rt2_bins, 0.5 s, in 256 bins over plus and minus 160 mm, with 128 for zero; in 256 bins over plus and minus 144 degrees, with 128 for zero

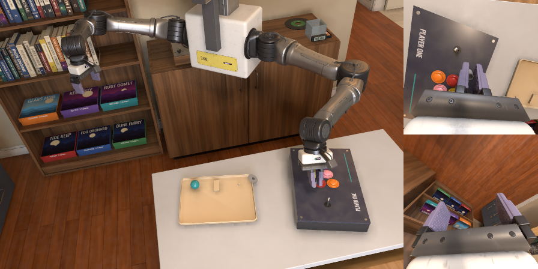R 534 -360 1090, 1 2 -100, 100 7 2, 94. L 536 595 954, 37 22 -90, 53 -85 0, 12. Base. Camera 1331 727 1860, -62 -43 -66, -49 86 -10

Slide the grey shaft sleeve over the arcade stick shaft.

0 128 128 128 128 128 128 0 126 154 127 128 128 130 239 128 128 128
